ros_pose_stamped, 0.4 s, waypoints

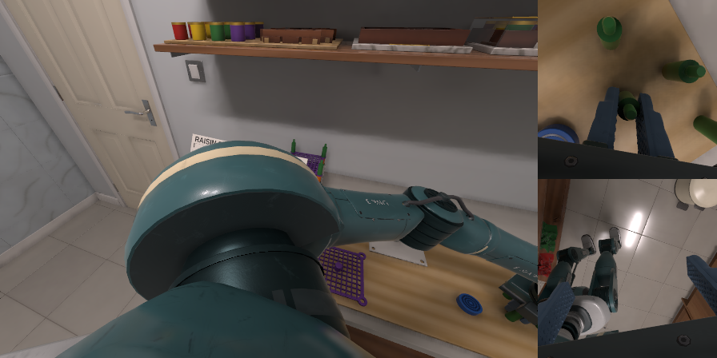R 284 -304 478, 0 0 -100, 0 -100 0, 110. L 668 133 40, 33 7 -94, 22 -98 1, 18. Base. Head 77 38. Camera 49 84 588, 18 77 -62, 97 -22 0
right_pose: {position: {x: 0.2844, y: -0.3045, z: 0.4777}, orientation: {x: -1.000, y: 0.001, z: 0.000, w: 0.000}}
right_gripper: {position: 0.1100}
left_pose: {position: {x: 0.6679, y: 0.1333, z: 0.0397}, orientation: {x: -0.979, y: -0.110, z: -0.171, w: 0.016}}
left_gripper: {position: 0.0180}
base: {forward: 0.0000, left: 0.0000, turn_left: 0.000}
head: {pan: 1.346, tilt: 0.664}

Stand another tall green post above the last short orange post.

left_pose: {position: {x: 0.6482, y: 0.1702, z: 0.0699}, orientation: {x: -0.979, y: -0.110, z: -0.171, w: 0.016}}
left_gripper: {position: 0.0000}
head: {pan: 1.344, tilt: 0.664}
